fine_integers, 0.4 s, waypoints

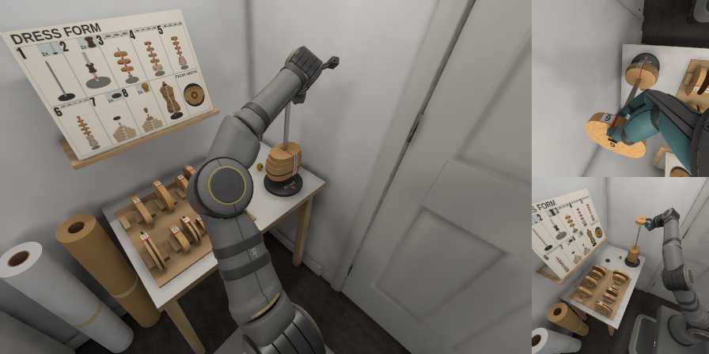R 443 -476 430, 70 -71 0, 0 0 -100, 7, tips 13 26 104, 14 53 105, 6 38 53. Base. Camera -1 99 717, 52 -52 -67, -71 -71 0
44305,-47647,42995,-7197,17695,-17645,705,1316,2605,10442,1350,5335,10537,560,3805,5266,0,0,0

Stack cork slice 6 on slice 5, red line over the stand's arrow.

44309,-47486,39990,-7220,17911,-17441,0,1507,3906,10039,1493,4082,10137,560,3807,5258,7,-4,-2
